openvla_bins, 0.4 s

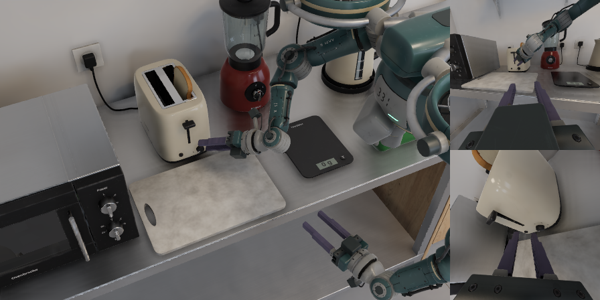R -53 -14 1516, -81 5 58, 55 36 75, 26. L 223 177 1331, -61 -56 55, 79 -49 38, 40. Camera 1185, -3 -68 -73

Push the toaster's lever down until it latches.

110 101 84 163 179 75 21 128 128 128 128 128 128 129
